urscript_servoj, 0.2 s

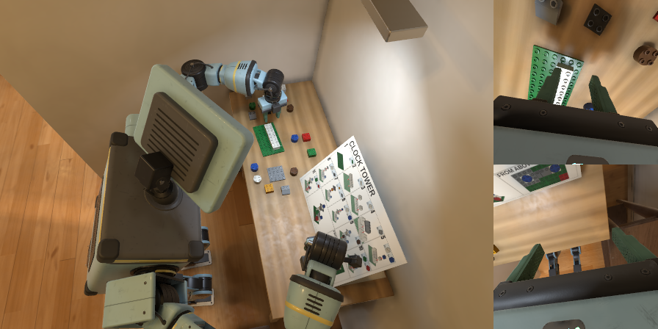R joints 135 43 -87 101 -75 101 -120, 500 -210 204, 0 0 -100, 0 -100 0, 110. L joints 107 71 -75 96 -93 94 -51, 499 456 62, 1 -1 -100, 97 25 1, 46. Torso joints 378. Base. Camera 315 -363 1116, 4 49 -87, 99 -13 -3
servoj([2.3617, 0.7426, -1.5195, 1.7561, -1.3152, 1.7643, -2.0978]) # right
rq_move(0) # right
servoj([1.8735, 1.2332, -1.3045, 1.6673, -1.6286, 1.6366, -0.8962]) # left
rq_move(147) # left
set_torso([0.378])
set_base([0.000, 0.000, 0.0000])

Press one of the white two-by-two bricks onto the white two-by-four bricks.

servoj([2.3628, 0.7423, -1.5191, 1.7553, -1.3147, 1.7655, -2.0980]) # right
servoj([1.8895, 1.2638, -1.3177, 1.5520, -1.6339, 1.6337, -0.9877]) # left
set_base([0.000, 0.000, -0.0002])
